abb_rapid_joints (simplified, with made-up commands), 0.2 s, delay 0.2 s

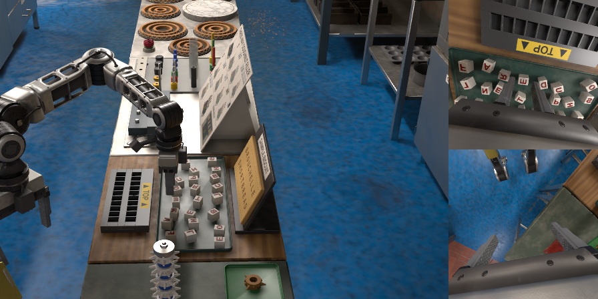R joints 112 14 -87 89 -68 98 -103, 404 -2 230, 0 0 -100, 0 100 0, 110. L joints 6 99 -12 103 97 -82 50, 350 481 74, 0 0 -100, -63 78 0, 35. Torso joints 325. Base. Camera 1329 -547 1020, -53 68 -51, 78 62 2
T_ROB_R: MoveAbsJ [112.4,14.0,-87.4,88.9,-68.3,98.1,-103.1], v10, fine, tool0;
T_ROB_R: g_MoveTo 110.0;
T_ROB_L: MoveAbsJ [5.6,98.7,-11.9,103.3,96.8,-81.9,50.4], v10, fine, tool0;
T_ROB_L: g_MoveTo 35.1;
Set_torso [324.6];
Set_base [0.0,0.0,0.0];

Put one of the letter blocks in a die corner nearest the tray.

T_ROB_R: MoveAbsJ [112.4,14.0,-87.4,88.8,-68.3,98.2,-103.1], v10, fine, tool0;
T_ROB_L: MoveAbsJ [-12.9,92.9,6.7,99.6,91.6,-83.4,54.4], v400, fine, tool0;
Set_base [-0.3,0.0,0.0];
